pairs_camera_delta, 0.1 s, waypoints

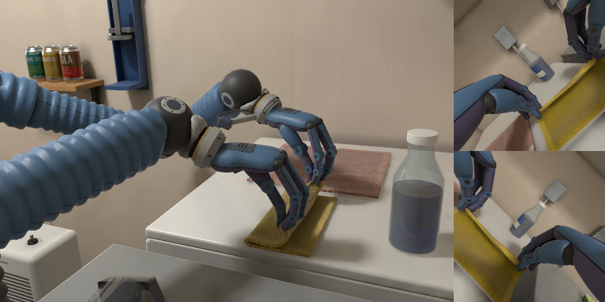R 94 103 684, 45 86 22, 86 -35 -37, 0, tips 14 30 144, 23 44 143, 6 46 142, -10 42 138. L 169 48 839, 35 93 2, -74 26 62, 0, tips 14 -32 144, 24 -44 143, 5 -47 143, -10 -42 138. Camera 371, -5 -95 -31

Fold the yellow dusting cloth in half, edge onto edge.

R: position x=+14 y=+25 z=+1 rotation rx=+0.1 ry=+0.2 rz=-0.5 thumb thumb_x=+1 thumb_y=+13 thumb_z=-1 index index_x=-2 index_y=-8 index_z=-4 middle middle_x=+0 middle_y=-4 middle_z=-2 ring ring_x=+0 ring_y=+0 ring_z=+0 | L: position x=+15 y=+25 z=+1 rotation rx=-0.3 ry=+0.3 rz=-0.7 grip=+1 thumb thumb_x=+1 thumb_y=-13 thumb_z=-1 index index_x=-3 index_y=+8 index_z=-4 middle middle_x=+0 middle_y=+4 middle_z=-2 ring ring_x=+0 ring_y=+0 ring_z=+0
